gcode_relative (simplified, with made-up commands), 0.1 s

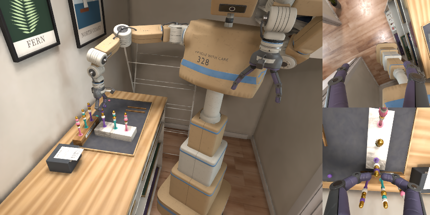R 435 -487 171, 0 0 -100, 90 43 0, 19, tips 0 -18 130, 0 18 131. L 334 237 485, 0 0 -100, 0 -100 0, 126, tips 0 75 146, 0 -74 147. Base. Camera 1030 307 806, -70 -46 -54, -57 82 4

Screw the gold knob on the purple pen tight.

T1 G91 G1 X0.0 Y0.0 Z0.0 A0.0 B0.0 C11.6 S19.1
